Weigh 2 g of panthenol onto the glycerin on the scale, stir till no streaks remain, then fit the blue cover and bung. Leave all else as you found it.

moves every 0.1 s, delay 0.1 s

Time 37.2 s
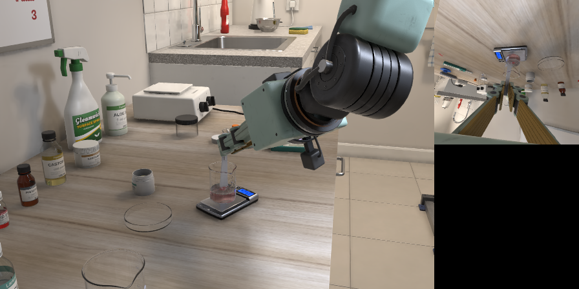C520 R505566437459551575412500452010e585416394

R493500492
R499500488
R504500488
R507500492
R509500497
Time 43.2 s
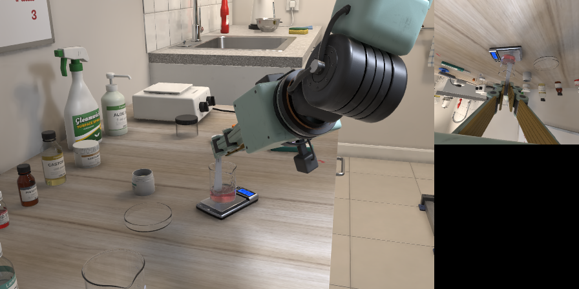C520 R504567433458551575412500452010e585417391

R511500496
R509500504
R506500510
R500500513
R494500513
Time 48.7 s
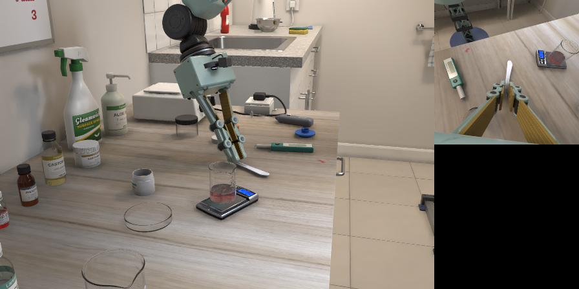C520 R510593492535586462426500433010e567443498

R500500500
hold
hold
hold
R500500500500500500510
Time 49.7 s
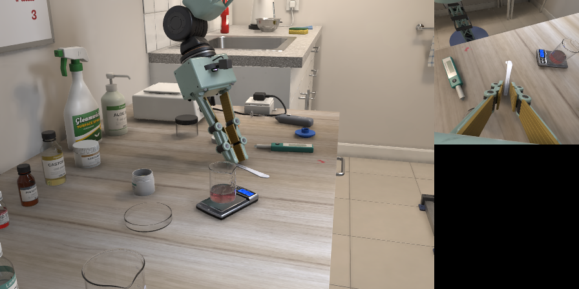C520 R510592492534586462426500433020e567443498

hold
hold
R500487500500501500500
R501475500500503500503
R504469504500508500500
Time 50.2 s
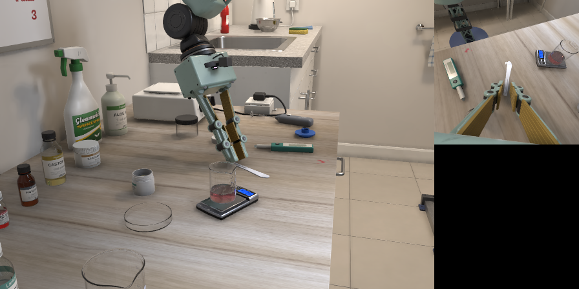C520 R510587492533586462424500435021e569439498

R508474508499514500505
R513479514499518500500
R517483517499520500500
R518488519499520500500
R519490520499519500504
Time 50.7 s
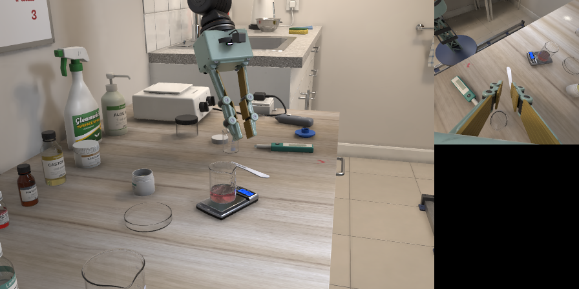C520 R517577498519586453408499461026e579421508

R520491520499518500500
R520493520499518499500
R520494521499518499500
R520495521500519499505
R521495521500519500500
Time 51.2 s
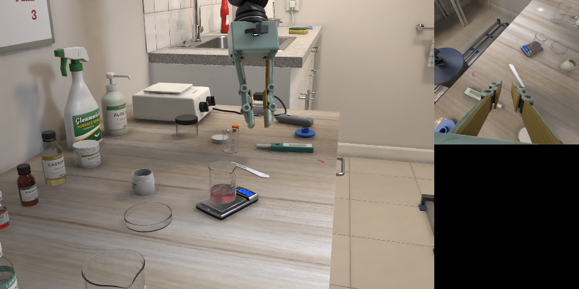C520 R528574508502585448400499495035e591408519

R521495520500518500500
R520496521499518499500
R520496520499518499504
R520497520500518500500
R521497521500518500500
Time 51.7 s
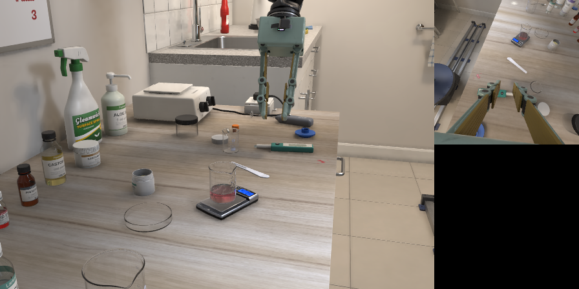C520 R539572519483585450404498529039e604398528

R521498521500518499500
R520499521500518499504
R520499520500518499500
R520500521500518499500
R521500521500519499500
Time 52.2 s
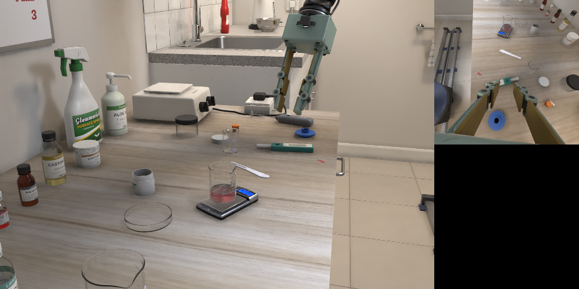C520 R550571530467584458420499560043e615392536

R521501520500519500500
R520504520500518500500
R520507520500518499500
R518512517499518499500
R515517514500518499500
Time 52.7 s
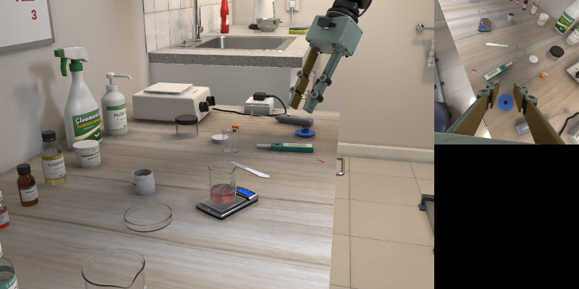C520 R561574540454584470445500583043e623390543

R509521509500513499500
R504521504501508499500
R501515501
R500505500501501500500
hold
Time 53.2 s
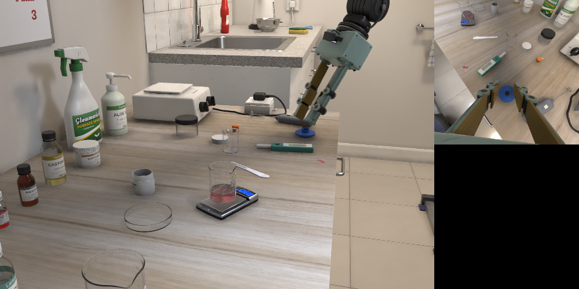C520 R564582542451584477457500590043e621395546

hold
R499508503
R498516505
R499520505
R500516502
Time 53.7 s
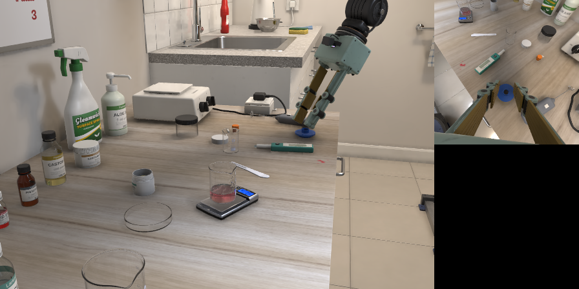C520 R563587544451584477457500590043e619400549

R501509500
hold
R500500500
R499501500500500500460
R500500500500500500460
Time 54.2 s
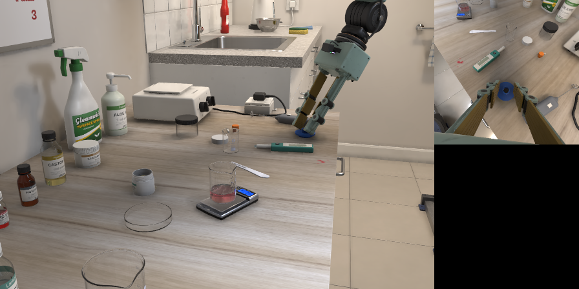C520 R563590544451584477457500590043e618402550

R500500500500500500490
R499500500500500500465
hold
R500500500
hold
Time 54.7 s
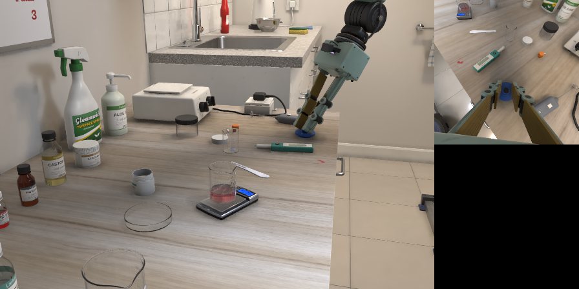C520 R563590544451584477457500590021e618402550

hold
hold
hold
R500487500
R499473498
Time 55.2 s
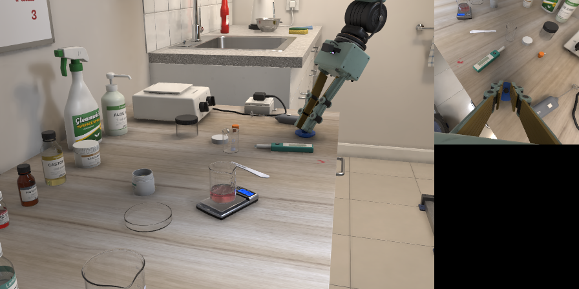C520 R563588544451584477457500590021e619401550

R494465486
R487468471500498499500
R482476459
R480482454500497500500
R478488452499497501500
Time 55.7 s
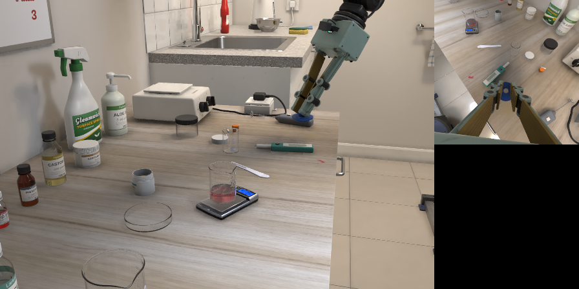C520 R556573529452585477455499589021e617386532

R478490452
R478491452499498501500
R478493452499497501500
R479494451499497501500
R479494451499497501500
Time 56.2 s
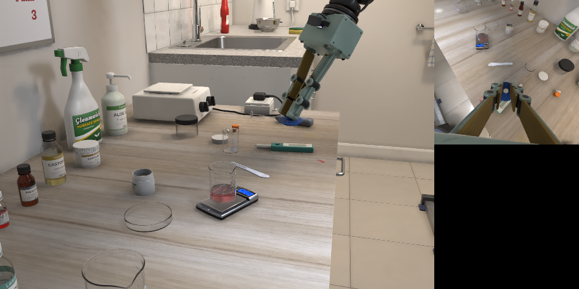C520 R544569504453585475452499587021e608383512

R479494451
R478494452499498500500
R478494452499497500500
R478494452
R478494452499498501500
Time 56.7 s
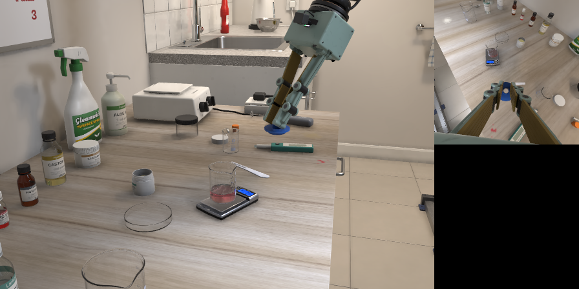C520 R531566478455585473448500586021e601381492

R478495451499498501500
R479495452499497501500
R479495453
R482496461499498501500
R486497470
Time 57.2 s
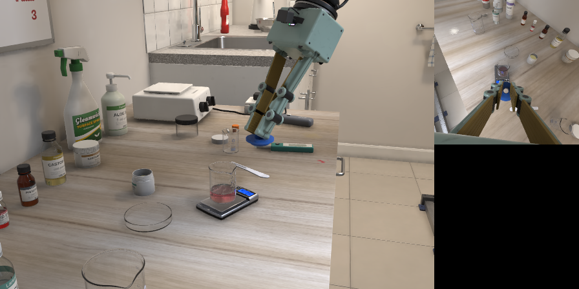C520 R520564454456585471445500584021e597381473

R492498484499499501500
R498499494
hold
hold
R491501494
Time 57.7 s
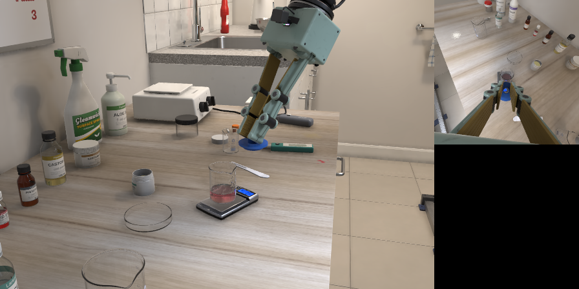C520 R518563450455584470445500583021e596381470

R480502486
R471503480
R469503478
R474506481
R482509486
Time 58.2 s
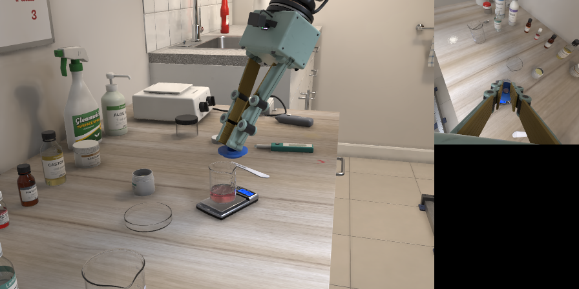C520 R505565441456585470444501583021e591386463

R491509494
R497510499
R499511500
R500509500
R500505500
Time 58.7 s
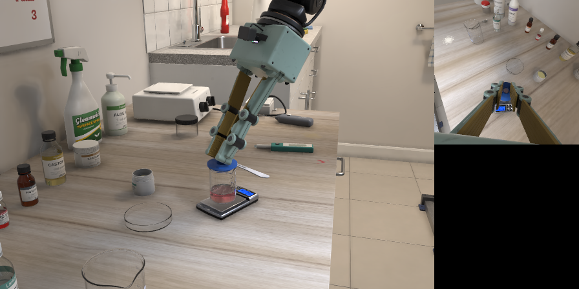C520 R502570440455584470445500583021e587391462

hold
hold
R500502500500500500519
hold
hold
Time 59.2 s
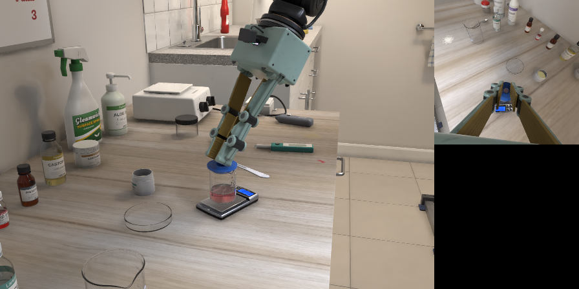C520 R502570440455584470445500583021e587391462

hold
hold
hold
hold
hold
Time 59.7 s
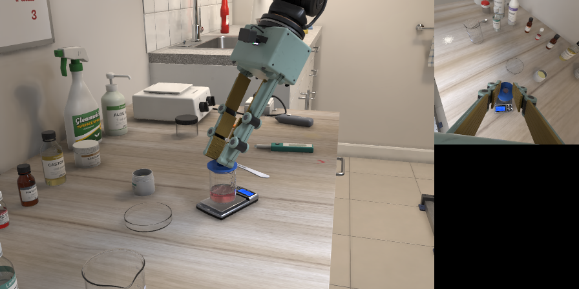C520 R502570440455584470445500583039e587391462

hold
hold
R500488500
R501474503
R502468519500502500500
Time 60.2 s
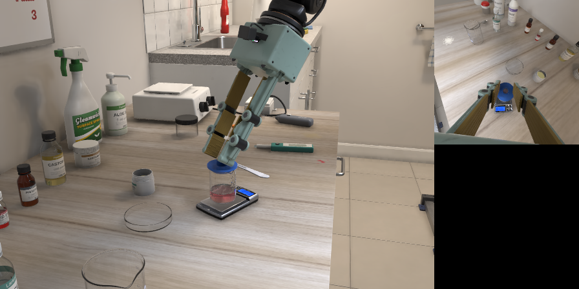C520 R502565440454584470445500583040e590387462

R503475538500504500500
R503487551500505500500
R505494555499505500500
R504500555500505500500
R504502556500505501500
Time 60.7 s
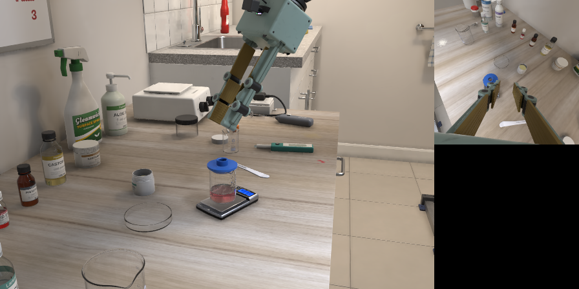C520 R505558465452584473452500588040e597382477

R504503555500505501500
R503505556500505500500
R503506556501505500500
R504506556501506501500
R504507555501506501500
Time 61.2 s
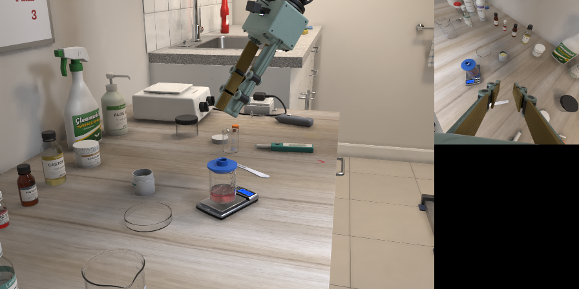C520 R508561494449583477459500591040e599384496

R504507555501506500500
R503508556501505500500
R503509555501505501503
R504510555500506501503
R504510554500506501503
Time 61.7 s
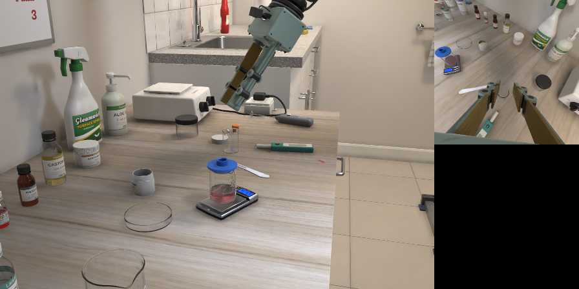C520 R511565523446582481468501595041e603390515

R503511555501506501500
R503514553501506500500
R503519551501506500500
R503524546501505501500
R502528531501504501500
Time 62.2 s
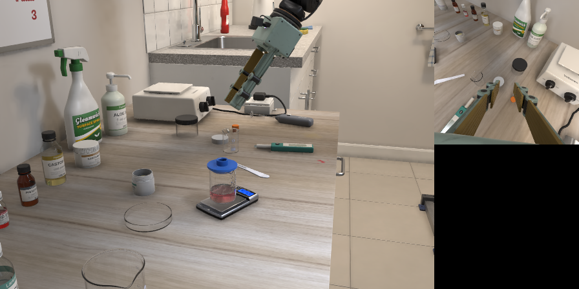C520 R514574550444582485476501597043e605400532

R500528514501503501500
R500517503
hold
hold
hold
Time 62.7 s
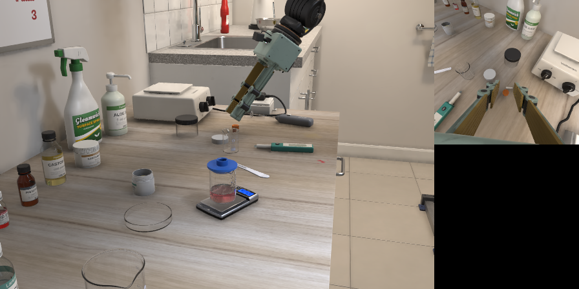C520 R514581554443581487479500598043e603406536

hold
hold
R500509500
R500517501
R499520501
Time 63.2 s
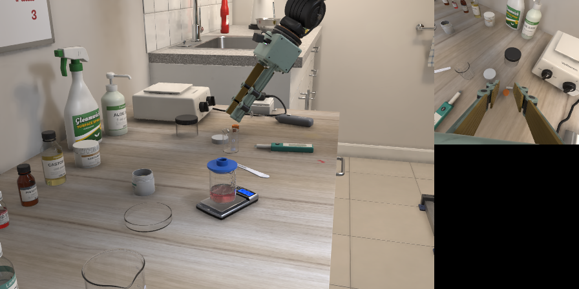C520 R514585554443581487479500598043e602409536

R500516501
R500509500
hold
hold
R500500500500500500460
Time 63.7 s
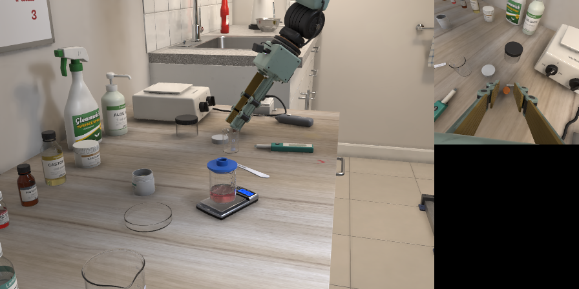C520 R514589554443581487479500598043e600412537

R500500500500500500460
R500500500500500500460
hold
R500500500500500500466
hold
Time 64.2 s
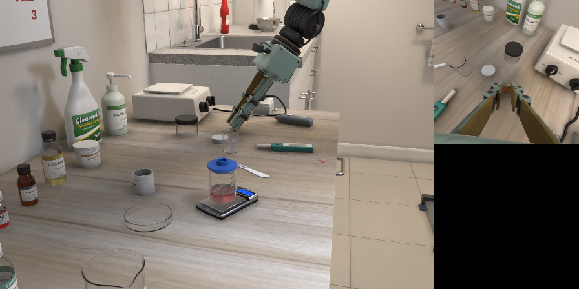C520 R514589554443581487479500598020e600412537

hold
hold
hold
hold
R500486500
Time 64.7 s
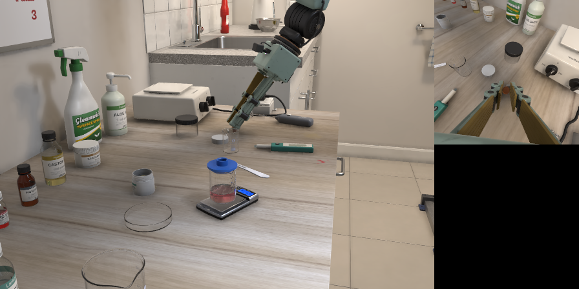C520 R514589554443581487479500598019e600412537

R500472497
R502463483500499499500
R502468467500497499500
R501475454500496499500
R502481448500496500500
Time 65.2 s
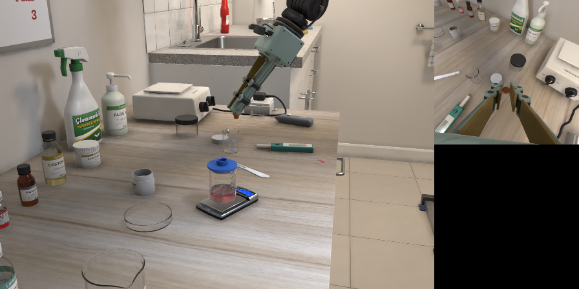C520 R514574542443581487476499597019e603398527

R503487445499496500500
R503489445499496500500
R502490445499496499500
R502492444499495499500
R503492444499495500500
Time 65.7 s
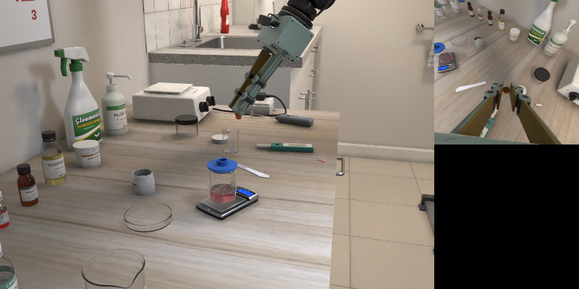C520 R515568513445582484471499596019e601389509

R503492445499496500500
R503493445499496500500
R503494445499496500500
R502493445498496500500
R503493445499496500500
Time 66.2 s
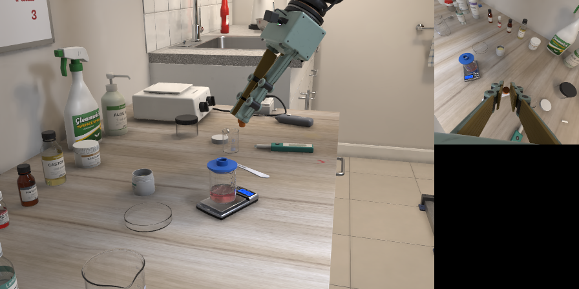C520 R515564484445581480465499594019e598383490

R503494445499495499500
R503494445499495499500
R502493445499496500500
R502494447499496500500
R503495454499497500500
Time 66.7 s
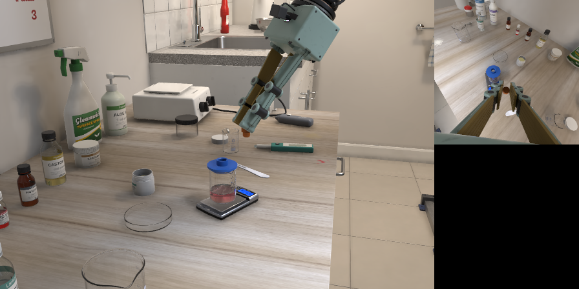C520 R516560456447582477459499591019e597379470

R502496465499497500500
R501498481
R500500494
hold
hold
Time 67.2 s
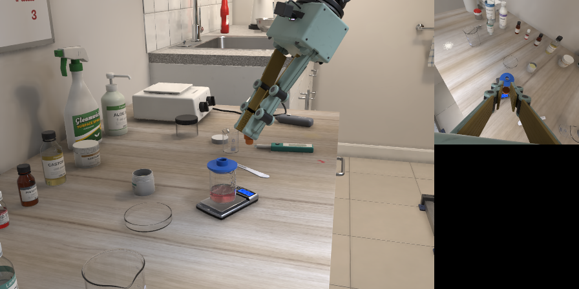C520 R516559446448582475456499590019e598378464

hold
hold
R490502495
R481503489
R474506486
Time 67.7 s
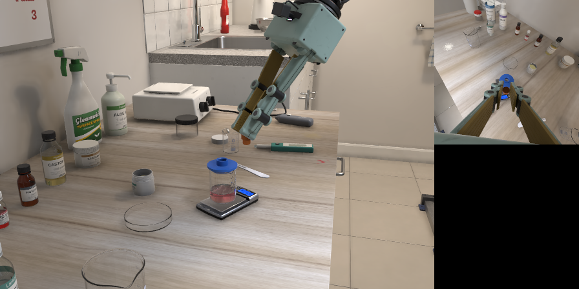C520 R512560444448582475456500590019e596380463

R474505487
R479506489
R487509493
R494510497
R498510499
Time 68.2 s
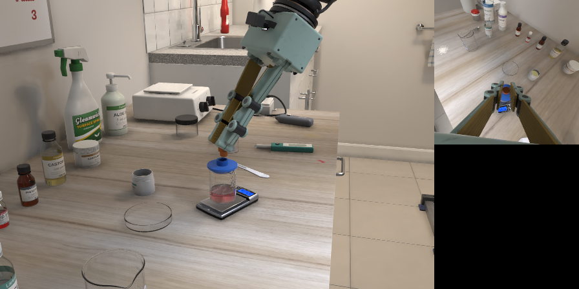C520 R503565440448582475456500590019e591386459

R500508500
R500508500
R500510500
R501511500
R501513500
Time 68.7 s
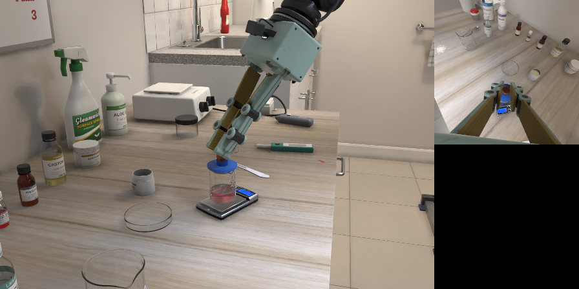C520 R503567440447581475456499590019e589388459

R500514500
R500512500
hold
hold
R500507500
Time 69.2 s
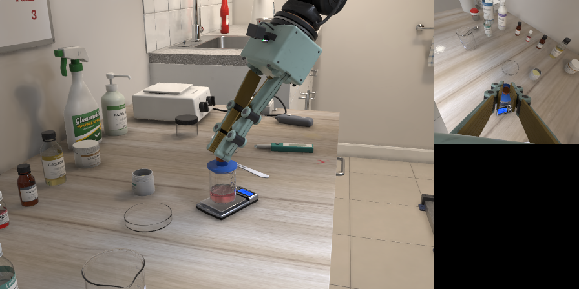C520 R503568440447581475456500590019e588389459

R500503500500500499524
R501502500
hold
hold
hold
